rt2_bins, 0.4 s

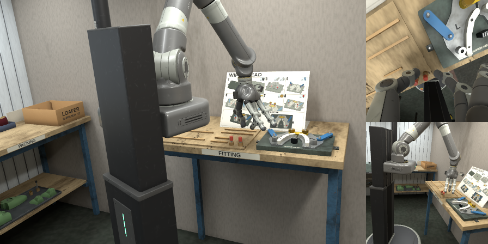R 501 60 96, 0 -4 -100, -11 -99 4, 32, tips 0 -29 176, 30 123 158, 0 26 178, -30 122 159. Base. Camera -561 -864 523, 59 76 -27, 77 -63 -9

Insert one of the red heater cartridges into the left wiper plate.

0 85 156 122 128 127 86 201 128 128 128 128 128 128 128 128 128 128 129 127 128 128 128
